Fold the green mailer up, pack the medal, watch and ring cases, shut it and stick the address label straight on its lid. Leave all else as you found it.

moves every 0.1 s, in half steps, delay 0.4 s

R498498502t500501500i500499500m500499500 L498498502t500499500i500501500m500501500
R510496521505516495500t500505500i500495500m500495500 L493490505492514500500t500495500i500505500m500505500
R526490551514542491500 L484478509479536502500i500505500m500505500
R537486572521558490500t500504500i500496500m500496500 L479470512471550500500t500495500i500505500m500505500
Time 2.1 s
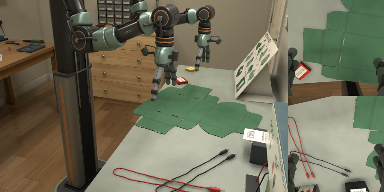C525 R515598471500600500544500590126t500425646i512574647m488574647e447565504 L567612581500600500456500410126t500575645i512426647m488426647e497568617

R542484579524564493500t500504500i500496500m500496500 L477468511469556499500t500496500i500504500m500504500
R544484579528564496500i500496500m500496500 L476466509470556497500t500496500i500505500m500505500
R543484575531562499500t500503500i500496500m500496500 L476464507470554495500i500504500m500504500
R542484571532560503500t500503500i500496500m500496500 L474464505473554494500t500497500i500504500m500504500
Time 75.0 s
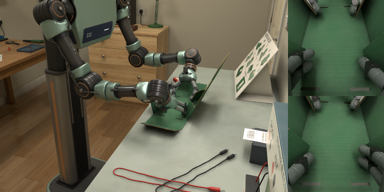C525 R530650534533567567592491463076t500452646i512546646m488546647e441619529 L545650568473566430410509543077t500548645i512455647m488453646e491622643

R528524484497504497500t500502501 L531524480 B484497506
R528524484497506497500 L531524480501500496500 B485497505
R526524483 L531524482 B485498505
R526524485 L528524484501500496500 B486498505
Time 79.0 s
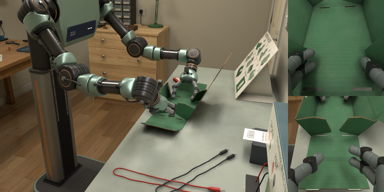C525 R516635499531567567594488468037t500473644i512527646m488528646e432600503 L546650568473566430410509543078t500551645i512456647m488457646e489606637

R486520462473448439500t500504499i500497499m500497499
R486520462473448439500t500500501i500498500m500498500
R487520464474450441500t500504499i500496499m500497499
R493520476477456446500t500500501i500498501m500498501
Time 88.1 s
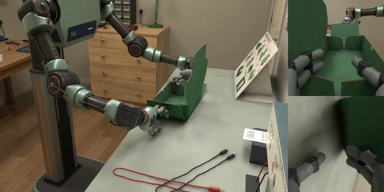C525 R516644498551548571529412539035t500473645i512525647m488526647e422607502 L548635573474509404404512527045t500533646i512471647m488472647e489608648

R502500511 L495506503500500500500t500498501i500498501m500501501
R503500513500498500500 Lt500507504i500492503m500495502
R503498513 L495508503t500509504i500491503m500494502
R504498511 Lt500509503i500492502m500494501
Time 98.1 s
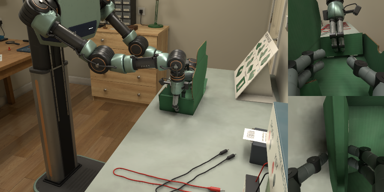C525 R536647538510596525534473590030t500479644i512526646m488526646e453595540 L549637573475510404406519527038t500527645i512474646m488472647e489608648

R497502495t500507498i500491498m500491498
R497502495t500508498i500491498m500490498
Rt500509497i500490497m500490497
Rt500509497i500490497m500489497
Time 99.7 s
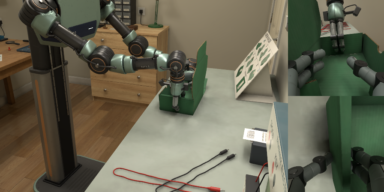C525 R536648537509596525535474590011t500488643i512516645m488516645e453595540 L548637573475510404406519527038t500527645i512474646m488472647e489608648

hold
R497500497t500520490i500482493m500482493 L496502499
R493500484 L498486498t500501500i500499500m500501500
R488500469500502500500 L502468492503500505500t500503500i500497500m500498500
R486500460500504500500 L502462480518502500500t500507500i500493500m500494500
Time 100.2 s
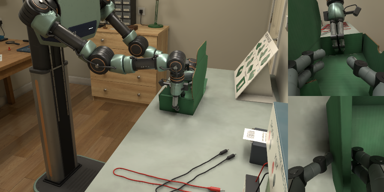C525 R536648537509596525535474590010t500488643i512516645m488516646e453595540 L549637573474510404406519527038t500527645i512474646m488472647e489608648

R484500460500504500500 L497466469536506496500t500504500i500496500m500496500
R484500460500504500500 L492474463544506493500t500509500i500491500m500492500
R486500462500504500500 L490482463549506492500t500504500i500496500m500496500
R491500477 L488498462549506490500t500506500i500493500m500493500
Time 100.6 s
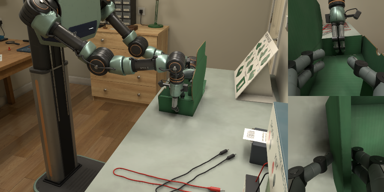C525 R535648532509596525536474589010t500489643i512516646m488516646e452596537 L549632572474516405406516529043t500530645i512471646m488471647e488608648

L486512462548506486500i500496500m500496500
R496500499 L483526466547504484500t500504500i500496500m500496500
L483532466547504484500t500504500i500496500m500496500
L485546468542506485500t500504500
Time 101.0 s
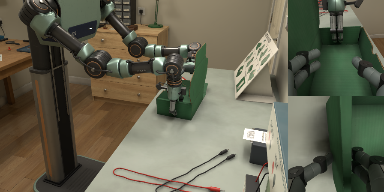C525 R532648525510596525538473589010t500489643i512516646m488516646e450598534 L547630564472549418408511538056t500537645i512464646m488464647e489607640

L487556468536506487500t500504500i500496500m500496500
L489560475529504490500
L489558483521504490500t500501500
L493550492511502494500
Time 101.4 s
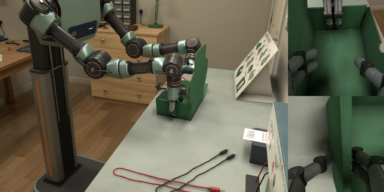C525 R532648525510596524538474589010t500489643i512515646m488516646e450598534 L545637558476574437410508543064t500541645i512460646m488460647e487605630

L497540497
L497534503
hold
hold
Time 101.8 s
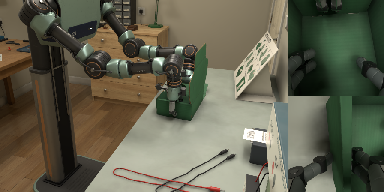C525 R532648525510596524538474589010t500488643i512515646m488516646e450598534 L543650553481586453413507548070t500545645i512457646m488458646e484602619

R498500500509500498500 Lm500497501
R497500497518500494500 Lt500497501m500496502
R497500495522498493500m500481492
R497500495523498491500 Lt500496501m500495502
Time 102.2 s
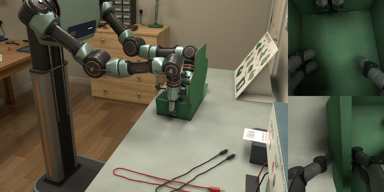C525 R532648525510596524538474589010t500488643i512515646m488516646e450597533 L543650553481586453413507548071t500546645i512457646m488459646e485601619

R497500495523498491500 Lm500494502
R497498495522500493500 Lt500495501
R497498497515500495500t500517492i500480491m500479490 Lm500493502
Lt500495501
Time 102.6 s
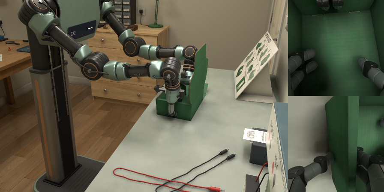C525 R532648525516591537536459584010t500489643i512516647m488517647e448599529 L543650553481586453413507548071t500546645i512457646m488460646e485601619

Lt500494501m500492502
Ri500479490m500478489
Rt500514494i500481492m500480491 Lt500494501m500492502
Rt500510496i500484493m500483492 Lt500494501m500491502
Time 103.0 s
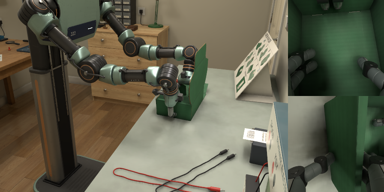C525 R532648524519587546534450580010t500490642i512517647m488517647e446600526 L543650553481586453413507548071t500546645i512457646m488459646e485601619

Rt500506498i500489495m500488495
Rt500502499i500496498m500496498 Lt500493501
Rt500499500i500501500m500501500 Lm500490502
Rt500499500i500502500m500502500
Rt500498500i500502500m500502500 Lm500490501
Rt500498499i500502499m500502499
L498536502
Rt500498500 Lt500495500
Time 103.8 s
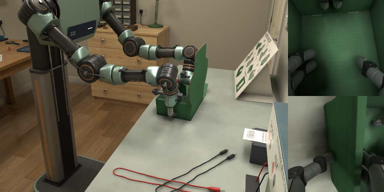C525 R531648525520587546534450580015t500488643i512520648m488520648e446600526 L543649553481586453413507548070t500544646i512457646m488458647e485601619

R503500497498500502500t500500501i500498499m500498499
R504502499487500505500
R505502503475500511500t500495503i500497499m500497499
R507502506468500513500t500494502i500496499m500496499
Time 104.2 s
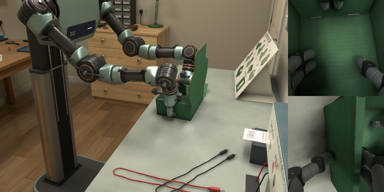C525 R531647525519586546534450580021t500486642i512524647m488524647e446600525 L543649553481586453413507548069t500543646i512457646m488457647e485601619

R507502504469500512500i500496500m500495500 Lt500496500
R506502501482500508500i500496500 Lm500491500
Ri500496500m500496500
Rm500497499
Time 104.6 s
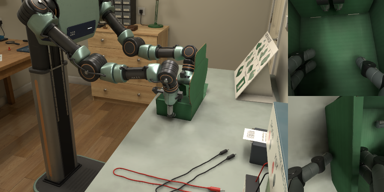C525 R531647525515592535536462585023t500483644i512523647m488523647e449598531 L543650553481586453413507548069t500543646i512457646m488457647e485601619

Rm500497499
Rt500503500i500496499m500496499 Lt500497500m500491501
Rt500508498i500493498m500493498
R503504497t500515494i500487495m500487495
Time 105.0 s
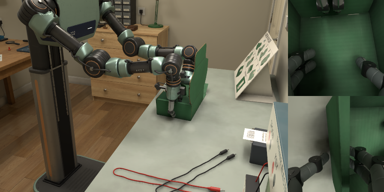C525 R531647525510596524538474589024t500480645i512520647m488520647e450597533 L543650553481586453413507548069t500543645i512457646m488457646e485601619

Rt500520490i500483493m500482493 Lt500497501
Rt500513494i500487495m500486495
Rt500513495i500487496
Rt500518492i500483494m500483494
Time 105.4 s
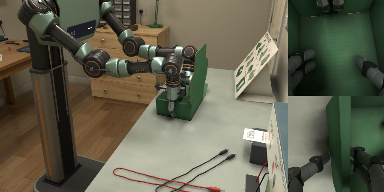C525 R531647525510596525538474589018t500482645i512518647m488518646e450597533 L543650553481586453413507548070t500544645i512457646m488457646e485601619

Rt500519491i500483493m500482493
Rt500520490i500482492m500481492 Lm500490502
Rt500520490i500484493m500483493 Lt500497501
R502500498
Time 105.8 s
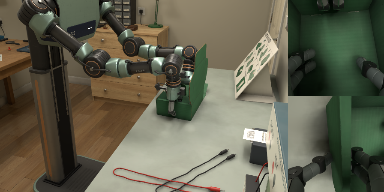C525 R531648526510596525538473589011t500487643i512515646m488515645e450597533 L543650553481586453413507548070t500544645i512457646m488457646e485601619

Ri500485494
hold
hold
hold
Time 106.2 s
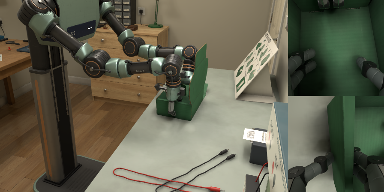C525 R531648525510596524538474589004t500490643i512511645m488511645e450597533 L543650553481586453413507548070t500544646i512457646m488458647e485601619

Lm500489501
R502500498504500499500
R503500497513500495500
R501500494520500492500 Lm500488501
R501500494523500491500
R501500494521500490500
R501498494523500491500t500519490i500483492m500483492
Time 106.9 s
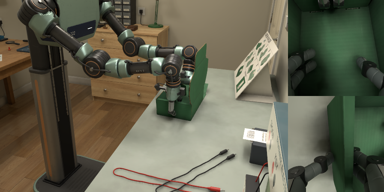C525 R531648525511596527537471588004t500489643i512510645m488510645e449598532 L543650553481586453413507548070t500544646i512457646m488458647e485601619

R501498494518500494500
hold
Lm500487500
Rm500481491
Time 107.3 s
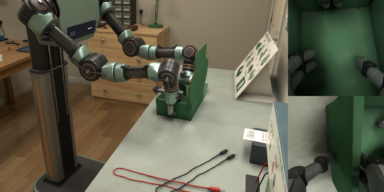C525 R531648525517590539535457583004t500490643i512511646m488511646e447599528 L543650553481586453413507548070t500544646i512457646m488458647e485601619

hold
R502500498496500501500
R504506501484500507500
R504512501477500511500
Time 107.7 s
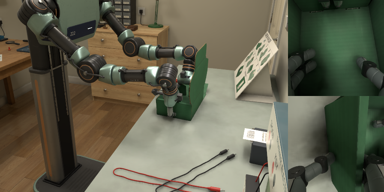C525 R531648525519587546534450580004t500491643i512512646m488512646e446600526 L543650553481586453413507548070t500544646i512457646m488458647e485601619

R503518503473500512500 Lm500487501
R504522501477500509500 Lm500488501
Lt500499500
Rt500517492
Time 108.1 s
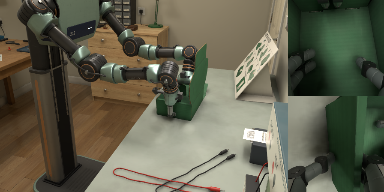C525 R531648525516592537536460585004t500491642i512512646m488512646e448599529 L543650553480586453413506548069t500543646i512457646m488456646e485601619

Lt500501500m500490500
Lt500501501m500491501
R500518498 L496524491495498503500i500501500m500492501
R498512498 L489508475484496509500
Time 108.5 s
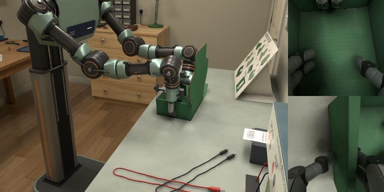C525 R531648525513595527537470588003t500491642i512511646m488511646e449598532 L542650553481586453413507548069t500542645i512457646m488455647e485601619

R497510497500500500500 L482500459475496513500t500498500m500499500
L480500453469498512500t500492499i500505500m500509499
L477500456469496512500t500483497i500512499m500518499
R494510501 L478500458474490515500t500476495i500519498m500523498
